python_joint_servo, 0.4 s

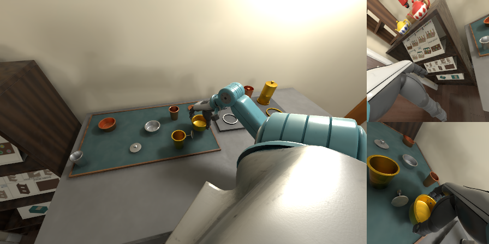R joints -13 35 40 123 48 -80 -3, 364 -481 855, 0 0 -100, 100 -9 0, 70, tips 16 2 124, 21 88 125, 4 87 125. L joints 117 61 -103 120 66 -70 64, 516 257 1015, 0 0 -100, -100 0 0, 96, tips 15 12 123, 21 -106 124, 4 -106 125. Torso joints 272. Base. Head -52 45. Camera 133 -64 1329, 44 -55 -71, -79 -62 0
right.servo_j([-0.225, 0.605, 0.694, 2.143, 0.846, -1.401, -0.054])
right.gripper.move(0.070)
right.move_thumb(0.016, 0.002, 0.124)
right.move_index(0.021, 0.088, 0.125)
right.move_middle(0.004, 0.087, 0.125)
left.servo_j([2.037, 1.073, -1.799, 2.098, 1.147, -1.214, 1.122])
left.gripper.move(0.096)
left.move_thumb(0.015, 0.012, 0.123)
left.move_index(0.021, -0.106, 0.124)
left.move_middle(0.004, -0.106, 0.125)
torso.move(0.272)
base.move(0.000, 0.000, 0.000)
head.move(-0.904, 0.787)

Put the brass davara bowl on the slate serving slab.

right.servo_j([-0.217, 0.626, 0.710, 2.160, 0.864, -1.433, -0.035])
right.gripper.move(0.056)
right.move_thumb(0.016, 0.017, 0.125)
right.move_index(0.020, 0.078, 0.125)
right.move_middle(0.004, 0.080, 0.124)
head.move(-0.903, 0.786)
